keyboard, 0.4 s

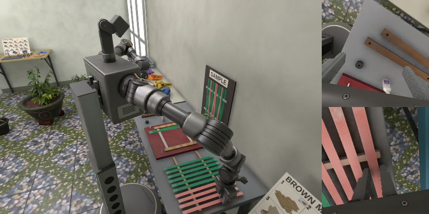R 290 884 569, 1 100 0, 30 0 -95, 18. L -162 731 1382, 0 100 0, 82 0 57, 110. Base. Camera 908, -1 51 86, 100 3 0

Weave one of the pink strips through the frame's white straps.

R> r13 w3 x1
